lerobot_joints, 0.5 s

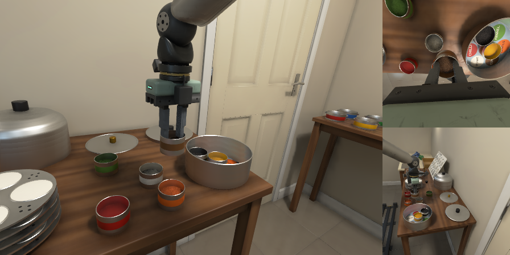R joints -27 16 -7 106 2 59 13, 473 170 141, 0 0 -100, 12 -99 0, 30. Torso joints 432. Camera 96 353 306, 80 -50 -33, -50 -86 7
{"j1.pos": -27.4, "j2.pos": 15.5, "j3.pos": -7.0, "j4.pos": 105.9, "j5.pos": 2.3, "j6.pos": 58.7, "j7.pos": 12.6, "grip.pos": 27, "t1.pos": 432.4}

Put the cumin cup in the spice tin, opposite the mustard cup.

{"j1.pos": -17.0, "j2.pos": 8.6, "j3.pos": -11.7, "j4.pos": 115.5, "j5.pos": 2.0, "j6.pos": 56.2, "j7.pos": -2.6, "grip.pos": 30, "t1.pos": 432.4}
